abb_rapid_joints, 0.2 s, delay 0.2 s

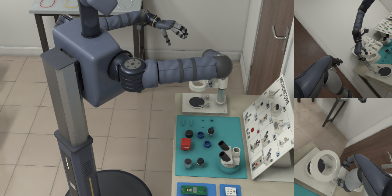R joints 92 38 -121 91 69 -35 21, 592 -175 934, 2 -23 -97, 72 67 -15, 30, tips 15 24 124, 23 69 125, 6 69 125, -10 43 56, -22 42 51. L joints 48 36 -48 70 128 -52 -82, 630 108 1030, 22 -61 -76, -20 74 -65, 96, tips 15 12 123, 21 -106 124, 4 -106 125, -13 -107 122, -28 -104 102. Torso joints 793. Base. Camera -678 -1184 2255, 48 57 -66, 75 -66 -3
T_ROB_R: MoveAbsJ [92.4,37.7,-121.0,90.9,69.1,-35.0,21.0], vmax, fine, tool0;
T_ROB_R: g_MoveTo 30.1;
T_ROB_R: Set_thumb [14.6,23.9,124.2];
T_ROB_R: Set_index [23.2,68.8,125.4];
T_ROB_R: Set_middle [6.4,69.1,125.1];
T_ROB_R: Set_ring [-10.0,43.2,55.7];
T_ROB_R: Set_little [-21.9,42.2,51.0];
T_ROB_L: MoveAbsJ [48.3,35.9,-48.0,70.0,127.9,-52.4,-81.6], vmax, fine, tool0;
T_ROB_L: g_MoveTo 96.0;
T_ROB_L: Set_thumb [15.1,12.0,123.1];
T_ROB_L: Set_index [21.1,-105.7,124.2];
T_ROB_L: Set_middle [4.0,-106.2,125.3];
T_ROB_L: Set_ring [-12.5,-106.9,121.5];
T_ROB_L: Set_little [-28.1,-104.4,102.2];
Set_torso [793.2];
Set_base [0.0,0.0,0.0];

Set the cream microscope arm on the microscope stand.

T_ROB_R: MoveAbsJ [91.4,37.4,-120.9,90.5,68.0,-34.6,21.7], vmax, fine, tool0;
T_ROB_R: g_MoveTo 15.1;
T_ROB_R: Set_thumb [20.2,65.1,107.0];
T_ROB_R: Set_index [20.8,46.8,118.2];
T_ROB_R: Set_middle [5.3,47.4,115.5];
T_ROB_R: Set_ring [-10.3,42.7,55.8];
T_ROB_R: Set_little [-21.2,41.4,51.8];
T_ROB_L: MoveAbsJ [48.2,36.0,-47.9,70.3,127.9,-52.3,-81.5], vmax, fine, tool0;
